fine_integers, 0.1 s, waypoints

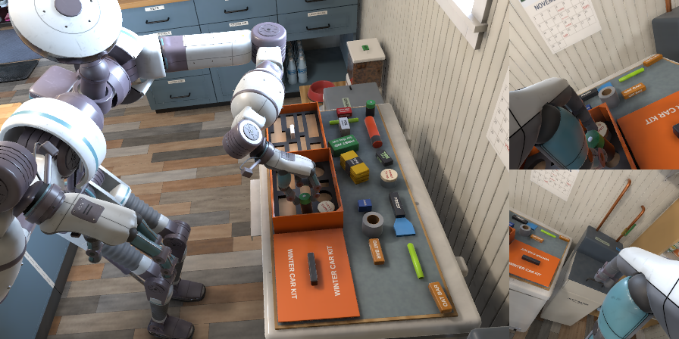R 426 -503 417, 0 -1 -100, 100 0 0, 119, tips 21 -14 152, 30 130 154, 6 130 155. L 672 -69 113, 18 -10 -98, -96 -23 -15, 14, tips 22 -34 153, 24 -81 154, 8 -56 79. Base. Camera 801 -865 1018, -22 69 -69, 97 19 -13
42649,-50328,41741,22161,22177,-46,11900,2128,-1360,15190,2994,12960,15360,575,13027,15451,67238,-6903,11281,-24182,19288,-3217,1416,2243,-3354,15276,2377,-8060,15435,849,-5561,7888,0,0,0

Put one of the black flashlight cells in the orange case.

42614,-50302,41760,22212,22217,6,11900,2124,-1353,15192,2996,12954,15362,572,13023,15453,67434,-6860,9292,-24247,19321,-3142,0,2364,-4294,15060,2511,-7023,15167,851,-5525,7890,-33,-17,-8
